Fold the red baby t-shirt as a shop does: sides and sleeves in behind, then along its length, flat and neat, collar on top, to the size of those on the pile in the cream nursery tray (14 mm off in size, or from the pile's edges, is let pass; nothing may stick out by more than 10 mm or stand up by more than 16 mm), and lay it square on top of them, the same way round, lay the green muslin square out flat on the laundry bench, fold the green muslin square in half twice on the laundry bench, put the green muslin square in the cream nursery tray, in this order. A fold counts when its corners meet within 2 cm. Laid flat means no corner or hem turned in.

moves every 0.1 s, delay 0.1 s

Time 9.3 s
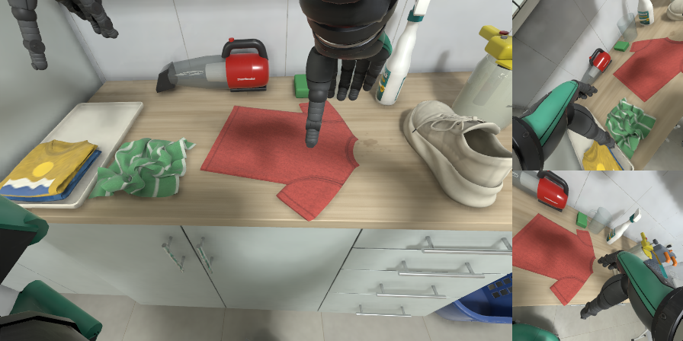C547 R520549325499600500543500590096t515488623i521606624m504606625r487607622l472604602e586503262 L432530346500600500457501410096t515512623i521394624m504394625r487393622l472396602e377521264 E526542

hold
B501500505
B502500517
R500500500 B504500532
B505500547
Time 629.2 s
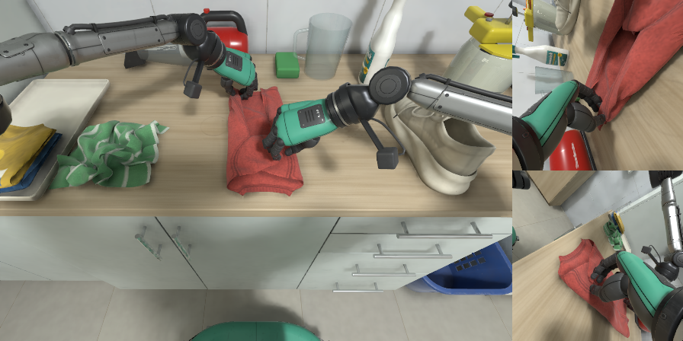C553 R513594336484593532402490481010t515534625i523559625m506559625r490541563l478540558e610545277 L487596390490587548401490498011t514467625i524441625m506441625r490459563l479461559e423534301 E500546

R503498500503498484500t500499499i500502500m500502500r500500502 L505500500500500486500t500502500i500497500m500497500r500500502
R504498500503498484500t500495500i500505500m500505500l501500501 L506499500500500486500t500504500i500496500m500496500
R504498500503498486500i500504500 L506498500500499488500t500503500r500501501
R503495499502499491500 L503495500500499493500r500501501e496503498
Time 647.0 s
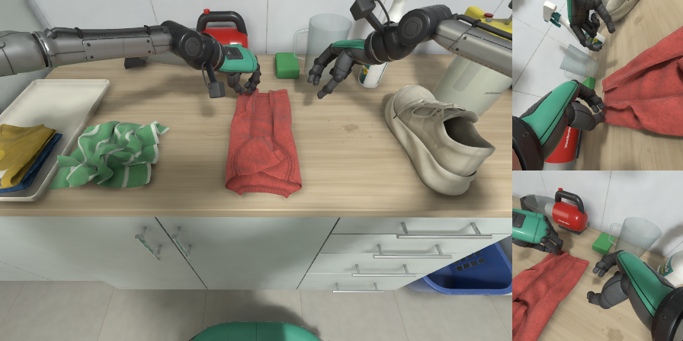C552 R535582378454588493486500599039t515520624i524574625m507574625r490541566l479540559e605541284 L491592389501592538411519458004t515462624i524443625m506442625r490459566l479461559e417530299 E500546

L499509499502500495500t500501500
L499509499502500495500
L499508500502500495500e496507498
L499508500502500496500t500501500e497507498
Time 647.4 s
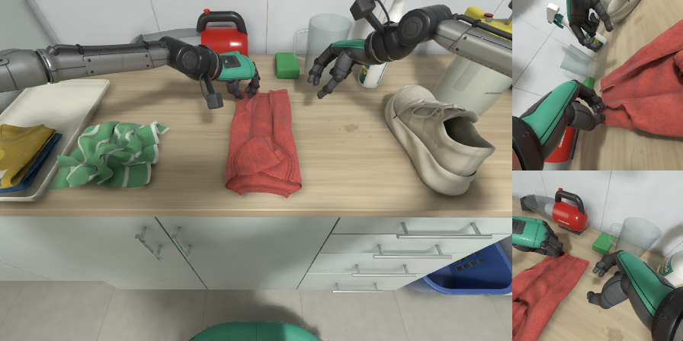C552 R535582378454588493486500599039t515520624i524574625m507574625r490541566l479540559e605541284 L491595389507591541413526458007t515464624i524442625m506442625r490459566l478461560e415534298 E500546

hold
Lt500503500i500497500m500497500
L503500501498501504500t501506500i500495500m500495500
L505501502496502508500t501504500i500497500m500497500
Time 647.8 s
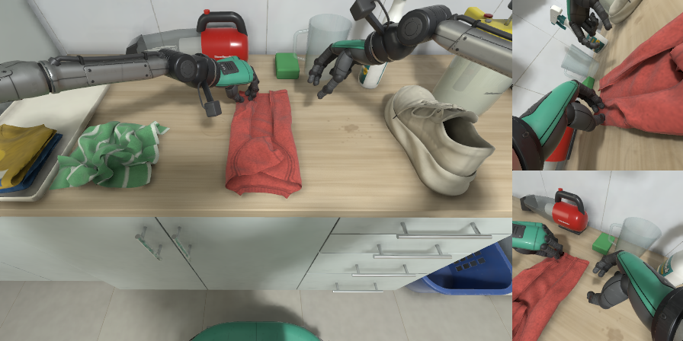C552 R535582378454588493486500599039t515520624i524574625m507574625r490541566l479540559e605541284 L491597389510590543414529459008t515465624i524442625m506442625r490459566l478461560e414536298 E500546

L507500502497503509500t501510500i500493500m500494500
L506500502497502507500t501506500i500497500m500498500
L505501502498501505500t501512500i500491500m500493500
L505500502498502504500t501507500i500495500m500497500
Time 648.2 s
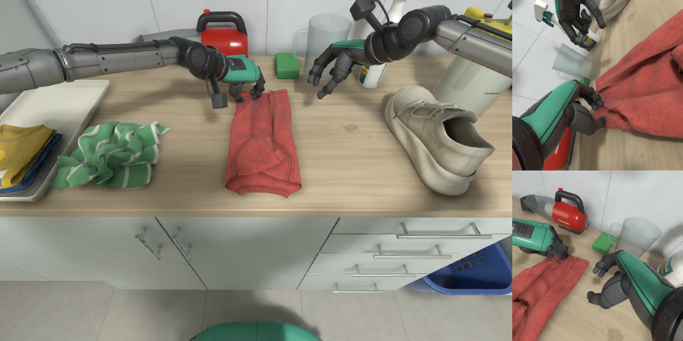C552 R535582378454588493486500599039t515520624i524574625m507574625r490541566l479540559e605541284 L493598389501593538410517460021t515472624i523436625m506436625r490459566l478461560e420534300 E500546

L505500502498502504500t501512500i500489500m500492500
L505501502499501504500t501508500i500494500m500496500
L505500501499501503500t501512500i500493500m500492500
L504500501499501502500t501508500i500498500m500496500
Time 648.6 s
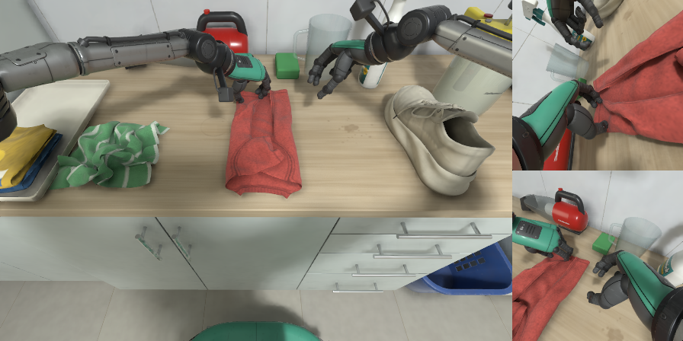C552 R535582378454588493486500599039t515520624i524574625m507574625r490541566l479540559e605541284 L495598390496593535408511462039t515482624i523427625m506429625r490459566l478461560e425534302 E500546

L504500501t501512500i500493501m500491500
L505500501500501501500t501507500i500497501m500496500
L504500502500501502500t501510499i500492500m500492500
L504500502t501509499i500493500m500493500
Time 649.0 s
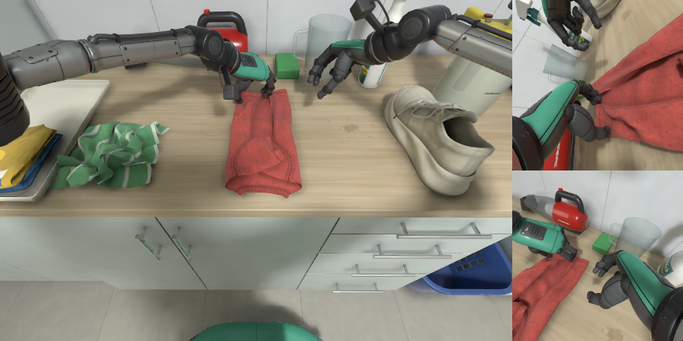C552 R535582378454588493486500599039t515520624i524574625m507574625r490541566l479540559e605541284 L497598391495594534407508464057t515493624i523420626m506421625r490459566l478461560e428534302 E500546

hold
Lt500504500i500497500
L499500500500500500500t500500501m500501500
Lt500488502i500504500m500506500r500500499l501500499
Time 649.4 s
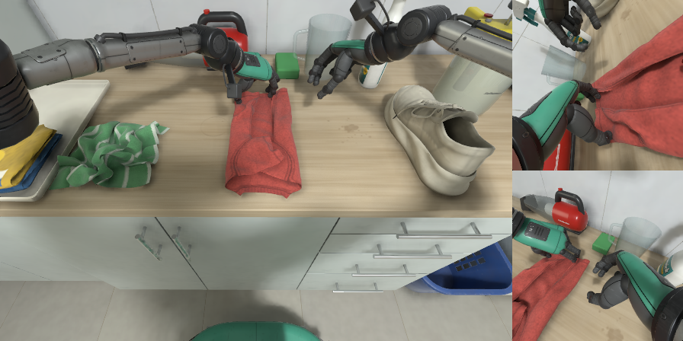C552 R535582378454588493486500599039t515520624i524574625m507574625r490541566l479540559e605541284 L498598391494594534407507464071t516500623i523414626m506414625r490459566l478461560e429535303 E500546

Lt500479501i500508500m500509499r500500497l501500497
Lt501476499i499510499m500510498
Li500508499m500508498r500500497
Lt500492499i500508499m500507499r500500497l501499497
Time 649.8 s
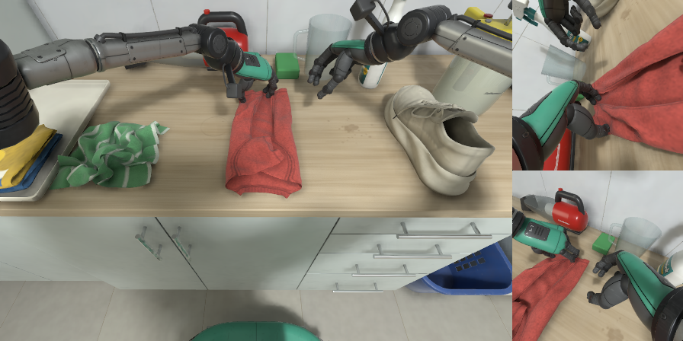C552 R535582378454588493486500599039t515520624i524574625m507574625r490541566l479540559e605541284 L498598391493594534407507464046t515483624i523421625m506423625r490459564l479461557e430535303 E500546

Lt499499500m500506501
Lt499501500i500504500r500500497
Ll500499498
Lt500501500i500502500m500502500r499499498l499499499
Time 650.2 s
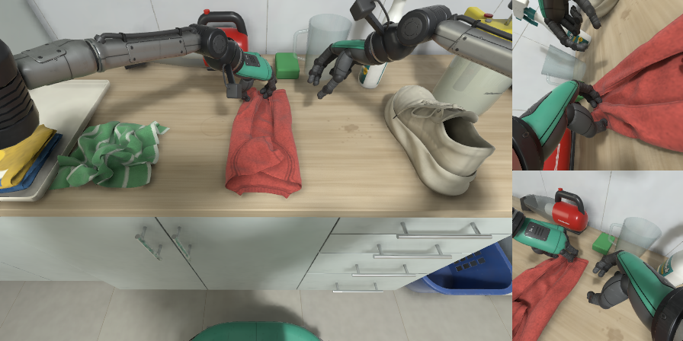C552 R535582378454588493486500599039t515520624i524574625m507574625r490541566l479540559e605541284 L498598391494594534407507464032t515476623i523428625m506430625r490460561l479460554e430535303 E500546

Lr499499500l499500500
L500499500t500502501r500500502l500501502
L500496500r500500503l501501503
L500493500
L500491499r500500502l500500502
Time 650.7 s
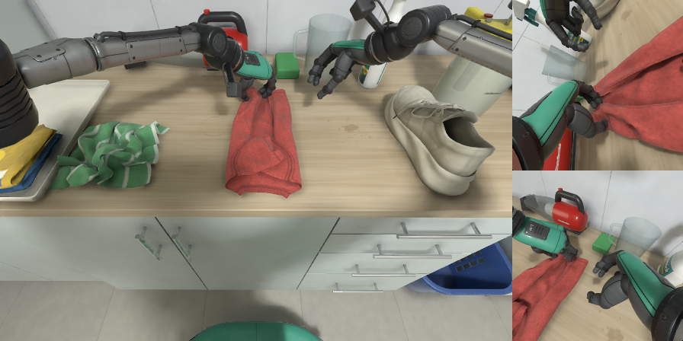C552 R535582378454588493486500599039t515520624i524574625m507574625r490541566l479540559e605541284 L498597391494594534407507464032t515479624i523430625m506432625r490459562l479460556e429534303 E500546

L500490499r500500502
L500489500l500500501
L499488500i500500501m500500501l501500501
L497488498499497500500t500504500i501496501m500495501r500500501
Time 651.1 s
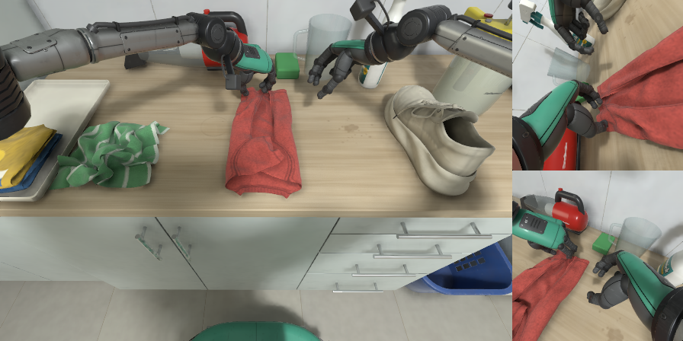C552 R535582378454588493486500599039t515520624i524574625m507574625r490541566l479540559e605541284 L498593391494594534407507464033t515479624i523430625m506432625r490459564l478460557e429532303 E500546

L492488497498495499500t500502500r500500502l500500502
L486487495497494498500t500507500i500491500m500489500e486486496
Re501497500 L480487493497494499500t500501500i500497500m500496500e482484494
L478488492498495499500t500502500i500497500m500496500r500501501e479486492
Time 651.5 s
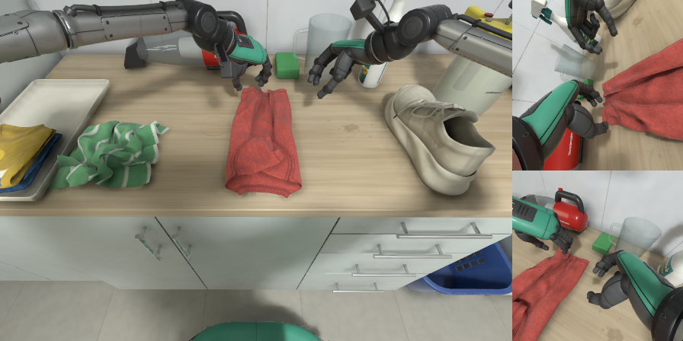C553 R535582378453588493486500599039t515520624i524574625m507574625r490541566l479540559e605540284 L493587389493595531410507457044t515483624i524424626m506424626r490459565l478460559e425527302 E500546

L477489491498495499500t500498500i500502500m500501500
L478491491498496499500t500499500i500501500
L483492493498497499500
L491496497
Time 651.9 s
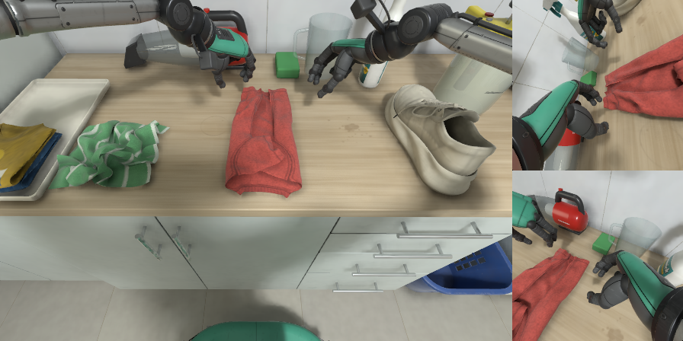C553 R535582378453588493486500599039t515520624i524574625m507574625r490541566l479540559e605540284 L484583386493596528413508451043t515482624i524424626m506424625r490460566l478460559e416522298 E500546

hold
L500500500
hold
R499499500 L500499500500499500500
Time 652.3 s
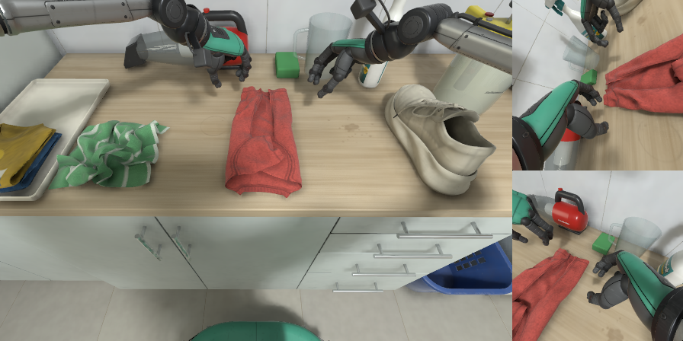C553 R535582378454588493486500599039t515520624i524574625m507574625r490541566l479540559e605540284 L483582385493596527414508450043t515482624i524424626m506424625r490460566l478460559e413522297 E500546

R498499503 L501499502498497498500
R496500506m500501500 L502500504497495496500
R494500508 L502500505496493495500
R494500508t500499500i500501500 L502500505496492495500
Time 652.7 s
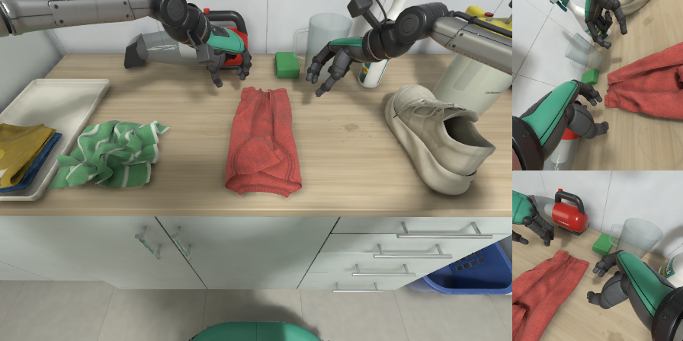C553 R534582380454588493486500599039t515520624i524574625m507574625r490541566l479540559e604540285 L483582386495597524417509445043t515482624i524424626m506424625r490460566l478460559e414522297 E500546

R494500508 L503500506495491494500
R494500509501501500500 L503500506495491494500t500501500m500499500
R492500509 L503500506495490493500
R492500509500501499500t500499500i500501500m500501500 L503500506495489493500i500499500
